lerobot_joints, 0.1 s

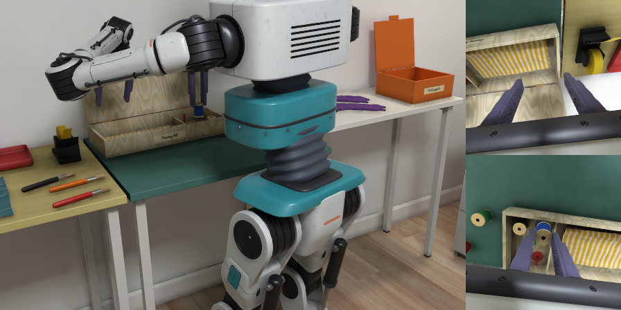R joints 89 24 -94 84 -94 85 -110, 529 -103 125, 8 -1 -100, 17 98 0, 30. L joints 70 43 -65 104 57 -83 45, 584 185 180, 49 -8 -87, 17 98 0, 78. Torso joints 384. Base. Camera -813 889 580, 71 -60 -36, -65 -76 -2
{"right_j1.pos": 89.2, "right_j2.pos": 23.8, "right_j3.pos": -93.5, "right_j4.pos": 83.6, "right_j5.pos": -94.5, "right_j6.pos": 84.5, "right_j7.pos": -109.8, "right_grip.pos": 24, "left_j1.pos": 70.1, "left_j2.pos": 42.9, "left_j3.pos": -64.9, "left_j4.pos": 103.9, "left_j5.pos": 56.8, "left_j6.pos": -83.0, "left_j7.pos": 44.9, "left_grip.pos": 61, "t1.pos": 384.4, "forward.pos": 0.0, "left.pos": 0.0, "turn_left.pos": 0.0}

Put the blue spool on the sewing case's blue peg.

{"right_j1.pos": 88.3, "right_j2.pos": 23.1, "right_j3.pos": -93.9, "right_j4.pos": 80.3, "right_j5.pos": -95.4, "right_j6.pos": 83.3, "right_j7.pos": -112.2, "right_grip.pos": 16, "left_j1.pos": 70.1, "left_j2.pos": 42.9, "left_j3.pos": -64.9, "left_j4.pos": 103.8, "left_j5.pos": 56.8, "left_j6.pos": -82.9, "left_j7.pos": 44.9, "left_grip.pos": 61, "t1.pos": 384.4, "forward.pos": 0.0, "left.pos": 0.0, "turn_left.pos": 0.0}
